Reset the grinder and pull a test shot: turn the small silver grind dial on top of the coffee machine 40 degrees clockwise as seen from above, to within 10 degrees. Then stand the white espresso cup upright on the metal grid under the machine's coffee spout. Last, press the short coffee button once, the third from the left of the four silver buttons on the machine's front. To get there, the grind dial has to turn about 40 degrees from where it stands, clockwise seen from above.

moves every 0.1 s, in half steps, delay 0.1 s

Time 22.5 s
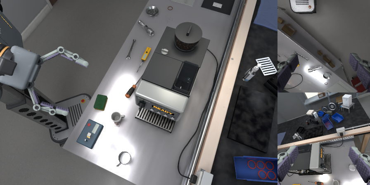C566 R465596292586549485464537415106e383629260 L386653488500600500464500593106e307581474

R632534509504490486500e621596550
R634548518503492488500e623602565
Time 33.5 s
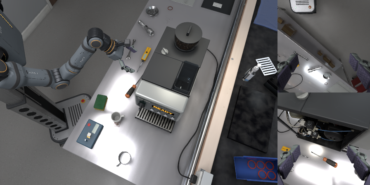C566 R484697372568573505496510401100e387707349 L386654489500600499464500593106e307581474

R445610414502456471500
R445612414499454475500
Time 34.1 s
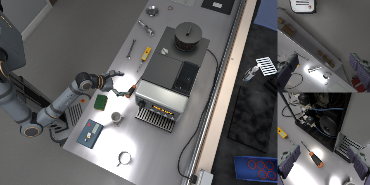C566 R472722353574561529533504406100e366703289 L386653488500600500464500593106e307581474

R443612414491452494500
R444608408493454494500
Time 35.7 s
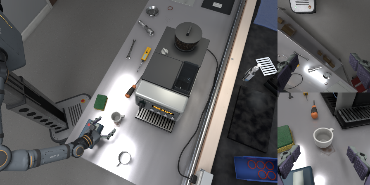C566 R447757312554551567578500437100e368664259 L386653488500600500464500593106e307581474

hold
R502502507
R507508512501500498495
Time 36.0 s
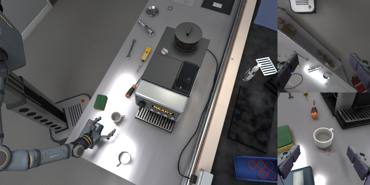C566 R447757312554551567578500437100e368664259 L386653488500600500464500593106e307581474

R518522526
R525534536501500498490
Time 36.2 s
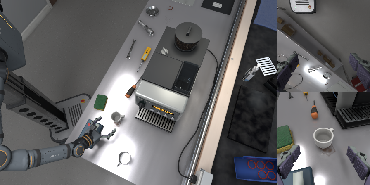C566 R448758313554551567578500437100e366668260 L386653488500600500464500593106e307581474

R533542546
R534546549500500500494
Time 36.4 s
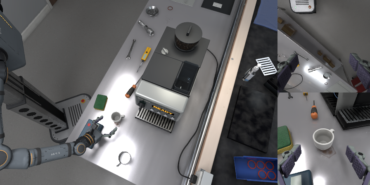C566 R450760315554550567578500437090e362677264 L386653488500600500464500593106e307581474

R533542546
R527536538
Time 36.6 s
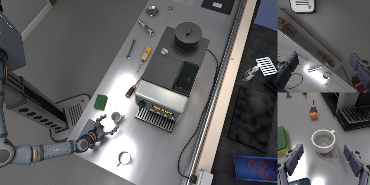C566 R453764319555550568578500437086e361685269 L386653488500600500464500593106e307581474

R519524528
R512516518
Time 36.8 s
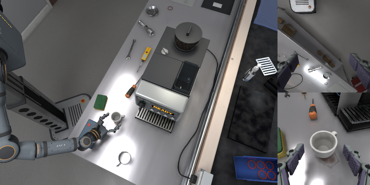C566 R455767322554550568578500437086e361690273 L386653489500600500464500593106e307581474

hold
R499502504500500500497
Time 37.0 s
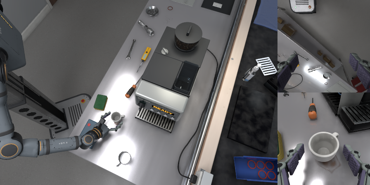C566 R456768324554550568578500437086e361691274 L386653489500600500464500593106e307581474

hold
R498498501
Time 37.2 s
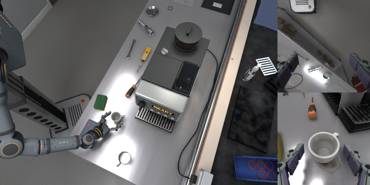C566 R456768324554550567578500437086e361691275 L386653488500600500464500593106e307581474

R498498499500500500465
hold
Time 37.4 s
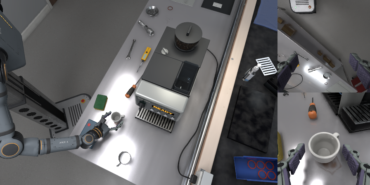C566 R456768324554550568578500437082e361692275 L386653488500600500464500593106e307581474

hold
R498498499
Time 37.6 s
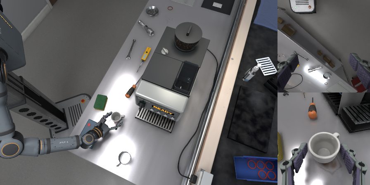C566 R456768324554550568578500437061e361691275 L386653488500600500464500593106e307581474

hold
hold
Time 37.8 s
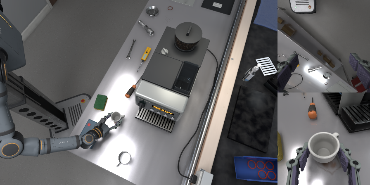C566 R456768324554550568578500437059e361691275 L386653488500600500464500593106e307581474

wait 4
R497498503
hold
hold
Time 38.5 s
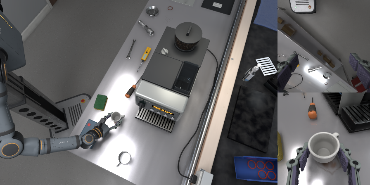C566 R456768324554550568578500437059e361692275 L386653488500600500464500593106e307581474

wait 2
R499488502
R501476502
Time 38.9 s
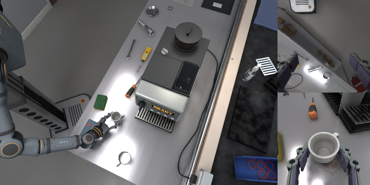C566 R456768324554550568578500437059e361691275 L386653488500600500464500593106e307581474

R507456504
R516440502
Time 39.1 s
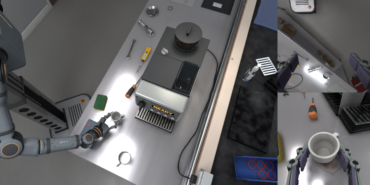C566 R457767324554550567578500437059e361690273 L386653488500600500464500593106e307581474

R540434490501502498500
R568438477501504498500
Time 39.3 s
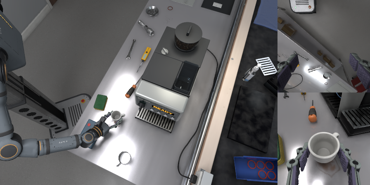C566 R458763325554550567578500437059e363686270 L386653488500600500464500593106e307581474

R600450459501508498500
R623460444501510498500
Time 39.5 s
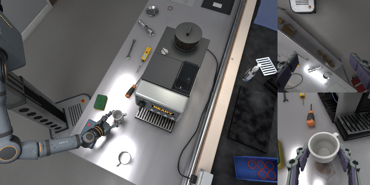C566 R463758323555550567577500437059e367684269 L386653488500600500464500593106e307581474

R638468436500514500500
R643476433498516499500
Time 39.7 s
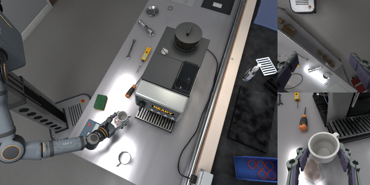C566 R472755319556550566576500435059e372687272 L386653488500600500464500593106e307581474

R642480435500522500500
R637484440498524499500
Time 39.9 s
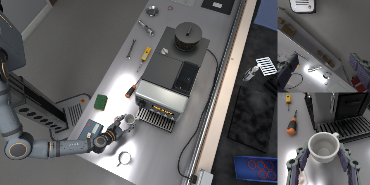C566 R483753313559550564574500432059e378690277 L386653488500600500464500593106e307581474

R613488452500524500500
R584490465498520499500
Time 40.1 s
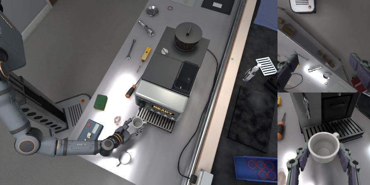C566 R494752309562550560569500428059e385692282 L386653488500600500464500593106e307581474

R549494478
R524496488498508499500
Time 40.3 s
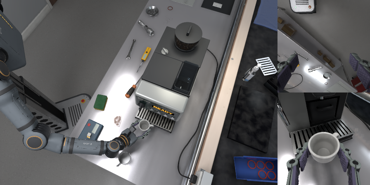C566 R501752306565550557566500425059e389692285 L386653488500600500464500593106e307581474

hold
hold
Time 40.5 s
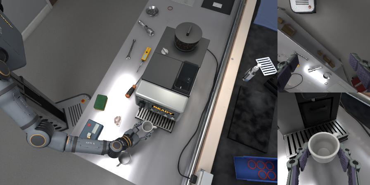C566 R503752305566550555564500423059e390692285 L386653488500600500464500593106e307581474

hold
R498496501
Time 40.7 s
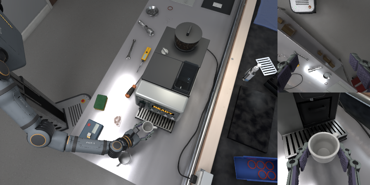C566 R503752305567550555564500423059e390692285 L386653488500600500464500593106e307581474

R499496504
R503498511
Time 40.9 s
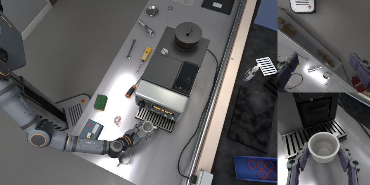C566 R503752305567550555564500423059e390692285 L386653488500600500464500593106e307581474

R509498521
R522502541
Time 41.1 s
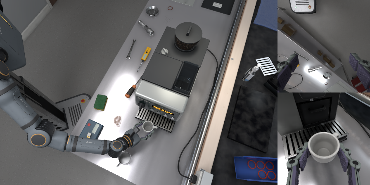C566 R504752306567550555564500423059e391693286 L386653488500600500464500593106e307581474

R534504559500502500500
R546506575
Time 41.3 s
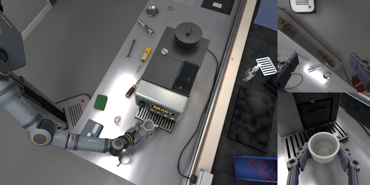C566 R506752309567550555564500423059e393694289 L386653488500600500464500593106e307581474

R550508582
R548510575
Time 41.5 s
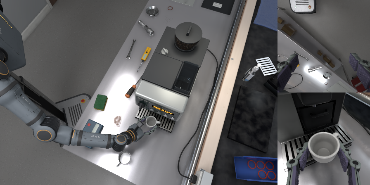C566 R510753315567550555563500423059e396695294 L386653488500600500464500593106e307581474

R541512563
R528514543
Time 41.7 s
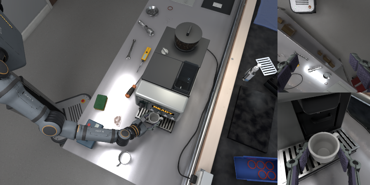C566 R514754321567550555563500422059e400695299 L386653489500600500464500593106e307581474

R516516525
R507512512
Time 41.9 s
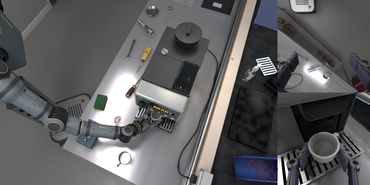C566 R516756324567550555563500422059e403695303 L386653489500600500464500593106e307581474

R501508504
hold
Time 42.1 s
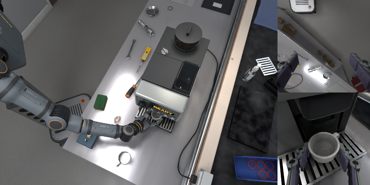C566 R516757324567550555563500422059e404694304 L386653488500600500464500593106e307581474

hold
hold
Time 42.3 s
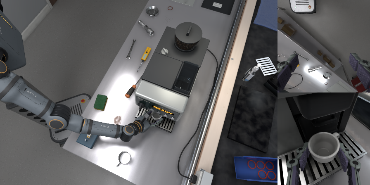C566 R516757324567550555563500422059e404694304 L386653488500600500464500593106e307581474

hold
R498502501500500500519
hold
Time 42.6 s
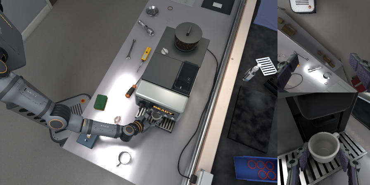C566 R516757324567550555563500422060e405694304 L386653488500600500464500593106e307581474

hold
R498496499
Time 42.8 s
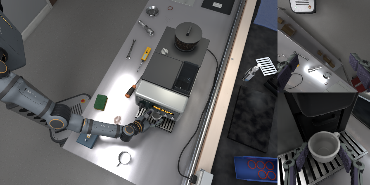C566 R516758324567550555563500422078e405694305 L386653488500600500464500593106e307581474

hold
hold
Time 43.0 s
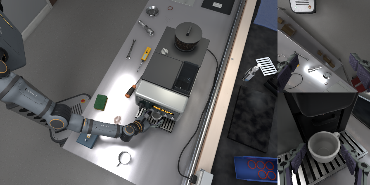C566 R516758324567550555563500422078e405694305 L386653488500600500464500593106e307581474

R493496496
R488496492
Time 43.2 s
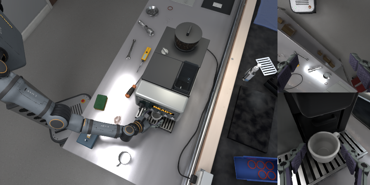C566 R516757324567550555563500422078e405694305 L386653488500600500464500593106e307581474

R472494480
R454492465
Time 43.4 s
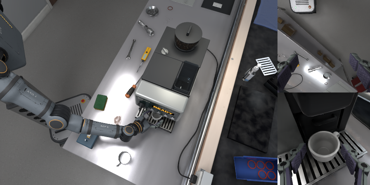C566 R515757323567550554563500422078e403695303 L386653489500600500464500593106e307581474

R444480447498502499500
R443466435498502501500
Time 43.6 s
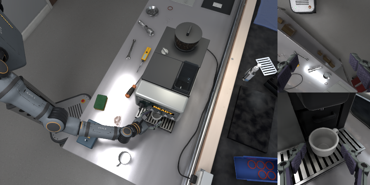C566 R511757320567550554563500422078e398696298 L386654489500600500464500593106e307581474

R461442429493504504472
R490418429489506509500
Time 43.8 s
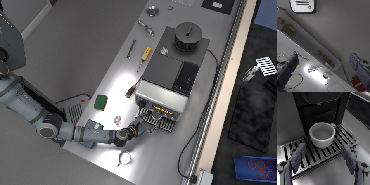C566 R507754314568552553562499421078e393695292 L386653488500600500464500593106e307581474

R520394433489510511460
R542376439491512510460
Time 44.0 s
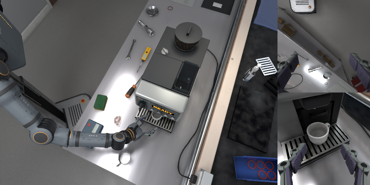C566 R508747309567555550560498420071e392692286 L386653488500600500464500593106e307581474

R551366450497516503460
R554362463505516495460
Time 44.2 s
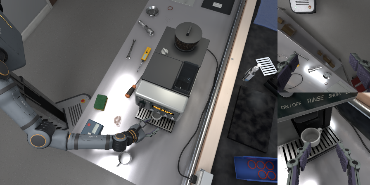C566 R512737305567558546558498418045e394688283 L386653488500600500464500593106e307581474

R549374480509516488460
R546394498512514487470
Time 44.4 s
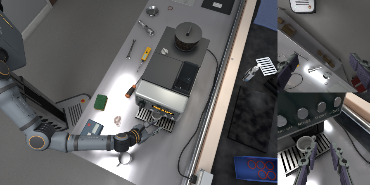C566 R516727302570555544554499416016e395684280 L386653488500600500464500593106e307581474

R536424512509510488500
R526456519
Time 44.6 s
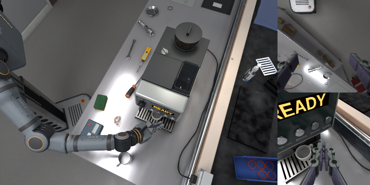C566 R519720303574552544551500414000e396683280 L386653488500600500464500593106e307581474

R516478519
hold
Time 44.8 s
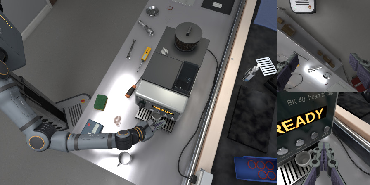C566 R521718304575550543550500414000e397683281 L386653488500600500464500593106e307581474

hold
hold
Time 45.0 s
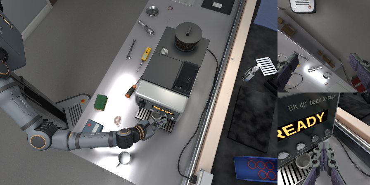C566 R522718305575550543550500413000e397683282 L386653488500600500464500593106e307581474

hold
R496498501
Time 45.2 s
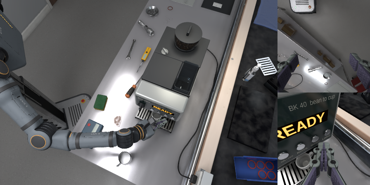C566 R522718305575550543550500413000e397683282 L386653488500600500464500593106e307581474

hold
hold
hold
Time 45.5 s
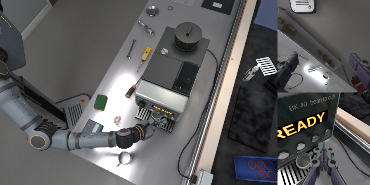C566 R522718305575550543550500413000e397684282 L386653488500600500464500593106e307581474

hold
R496498501
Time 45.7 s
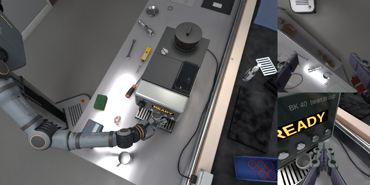C566 R521718305575550543550500413000e397684282 L386653488500600500464500593106e307581474

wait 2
R497496503
R500494508
R501494511
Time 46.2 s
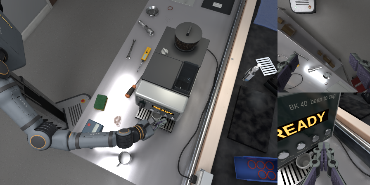C566 R521718305575550543550500413000e397684282 L386653488500600500464500593106e307581474

R503494513
R503494513
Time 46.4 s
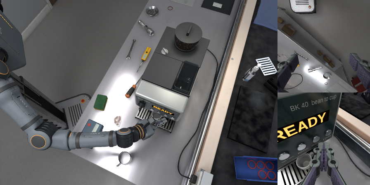C566 R522718306575550543550500413000e398684282 L386653488500600500464500593106e307581474

R503494513
R503496513
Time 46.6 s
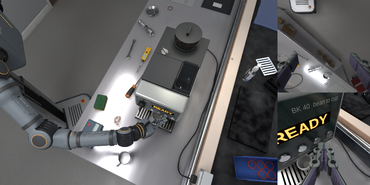C566 R522718307575550543550500413000e398684283 L386653488500600500464500593106e307581474

R501496513
R501498513
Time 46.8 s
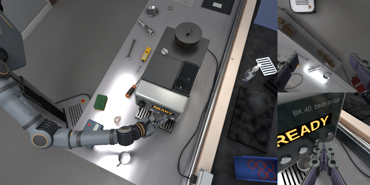C566 R523718308575550543550500413000e398685284 L386653488500600500464500593106e307581474

R503498513
R503498513
